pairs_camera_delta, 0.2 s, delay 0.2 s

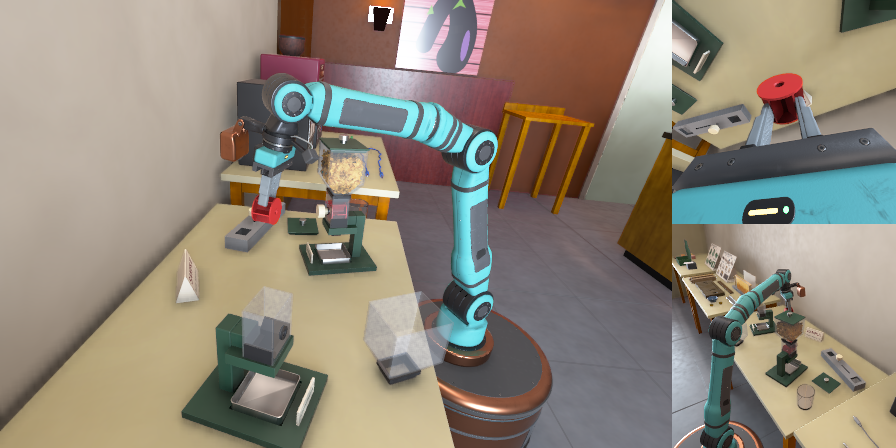R -156 -61 826, -26 86 45, -27 38 -88, 32. Camera 600, 9 -90 -42

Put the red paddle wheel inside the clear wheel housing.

position x=+22 y=+43 z=-112 rotation rx=-0.3 ry=+0.0 rz=-0.1 grip=-10
